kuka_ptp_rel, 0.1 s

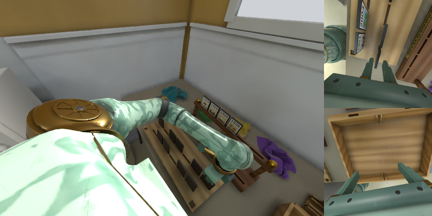R joints 101 80 -107 127 -126 96 18, 352 -355 981, 1 0 -100, 1 -100 0, 110. L joints 64 24 -85 111 98 -112 25, 360 59 878, -1 0 -100, 99 -11 -1, 26. Torso joints 364. Base. Camera 107 66 1406, 45 58 -68, 79 -61 0

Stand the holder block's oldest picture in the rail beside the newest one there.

L: PTP_REL {A1 -0.77, A2 -0.08, A3 -0.11, A4 -0.53, A5 -1.10, A6 0.56, A7 -0.65}
